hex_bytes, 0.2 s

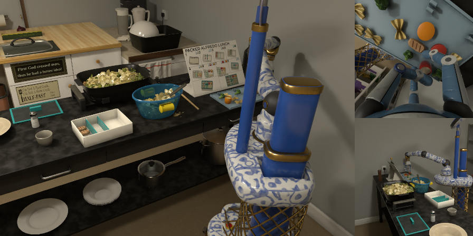R 542 779 1821, -15 98 -10, 86 18 48, 41, tips 0 29 102, 25 14 147, -25 15 147. Base. Camera 1690, 1 50 87, 100 -2 0

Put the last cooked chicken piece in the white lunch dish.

806806809800800800B69800800800800800800800800800800800800
